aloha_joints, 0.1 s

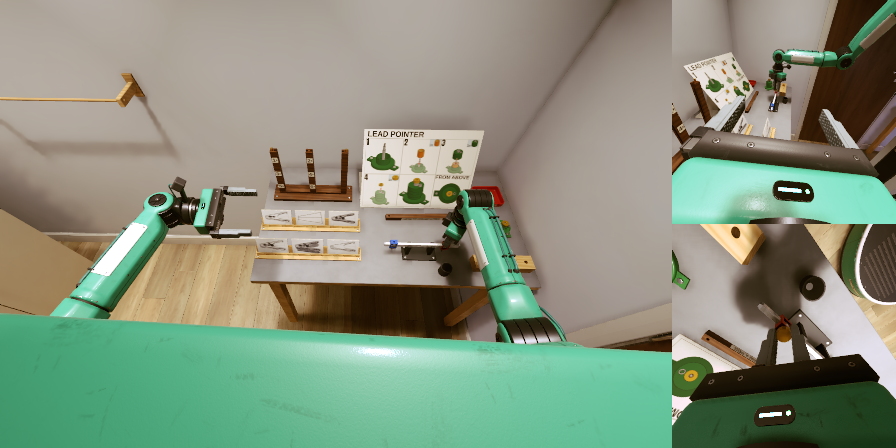R joints 22 16 -10 67 19 -88 126, 601 -345 98, -1 0 -100, -83 55 1, 20. L joints 9 40 -16 86 128 -75 83, 521 247 329, 8 -99 -7, -100 -8 -6, 110. Torso joints 884. Base. Camera 125 5 912, 54 3 -84, 6 -100 0
[0.150, 0.694, -0.276, 1.503, 2.230, -1.315, 1.447, 1.00, 0.380, 0.283, -0.178, 1.178, 0.332, -1.527, 2.207, 0.19, 0.884, 0.000, 0.000, 0.000]

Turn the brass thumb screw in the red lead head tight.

[0.150, 0.694, -0.276, 1.503, 2.230, -1.315, 1.448, 1.00, 0.380, 0.283, -0.178, 1.176, 0.332, -1.528, 2.207, 0.29, 0.884, 0.000, 0.000, 0.000]
